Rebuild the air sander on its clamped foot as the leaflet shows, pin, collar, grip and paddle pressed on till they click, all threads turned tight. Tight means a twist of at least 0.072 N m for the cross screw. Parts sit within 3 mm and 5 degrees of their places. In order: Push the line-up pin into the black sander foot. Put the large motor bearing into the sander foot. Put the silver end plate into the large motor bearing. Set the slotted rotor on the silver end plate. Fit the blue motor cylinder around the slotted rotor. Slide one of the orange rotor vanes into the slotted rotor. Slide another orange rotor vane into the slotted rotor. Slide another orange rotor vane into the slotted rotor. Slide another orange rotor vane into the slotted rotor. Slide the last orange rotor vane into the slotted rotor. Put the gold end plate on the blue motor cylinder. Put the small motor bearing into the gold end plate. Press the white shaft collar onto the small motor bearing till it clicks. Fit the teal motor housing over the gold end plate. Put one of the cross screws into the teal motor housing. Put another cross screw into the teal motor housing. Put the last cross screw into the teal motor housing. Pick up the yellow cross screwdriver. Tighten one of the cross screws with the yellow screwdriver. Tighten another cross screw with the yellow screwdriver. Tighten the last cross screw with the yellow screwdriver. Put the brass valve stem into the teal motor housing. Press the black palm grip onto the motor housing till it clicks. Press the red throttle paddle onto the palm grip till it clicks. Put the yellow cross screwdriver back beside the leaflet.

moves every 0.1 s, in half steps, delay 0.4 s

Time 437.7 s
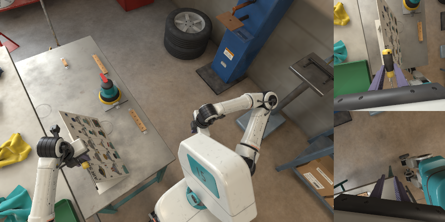C562 R555744340500600500514500401032e625687364 L426720300506599510582489556032e429677222

L404532547511500500500e501520577
L422562537508500499500e498536559
L444590527
L469608514503500501500
L490616506
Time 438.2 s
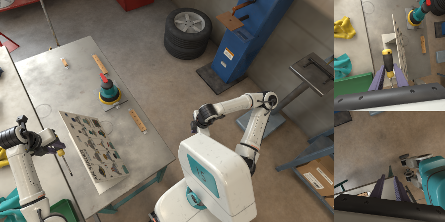C562 R555744340500600500514500401032e625687364 L398724314510598518582481555032e429679239

L499618503
L500618500
L500616500
L500616500
L502612499e494542502
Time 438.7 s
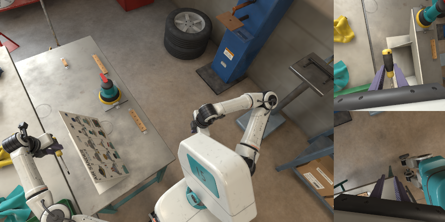C562 R555744340500600500514500401032e625687364 L387751319511597521582479554032e426691245

L500606500e499538507
L501584502
L500564500
L500540500
L500524500
